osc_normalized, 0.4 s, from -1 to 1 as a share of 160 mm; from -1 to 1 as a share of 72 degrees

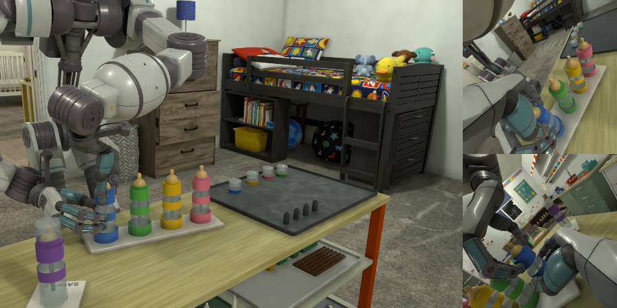R 566 -228 75, 64 73 -25, 75 -66 -1, 42, tips 22 26 153, 30 88 154, 5 89 154. L 574 -218 135, 0 0 -100, 71 -70 0, 43, tips 21 -25 153, 30 -88 155, 6 -89 155. Base. Camera 1442 -705 509, -66 70 -27, 72 69 4

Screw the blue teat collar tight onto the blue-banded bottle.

[0.000, 0.000, 0.000, 0.000, 0.000, 0.000, 0.53, 0.000, 0.000, 0.000, 0.000, 0.000, 0.000, 0.000, 0.000, 0.000, -0.007, 0.009, -0.003, 0.001, -0.001, 0.263, 0.04, 0.004, 0.057, -0.002, 0.002, -0.066, 0.000, -0.001, -0.060, -0.005, 0.000, 0.000, 0.000]
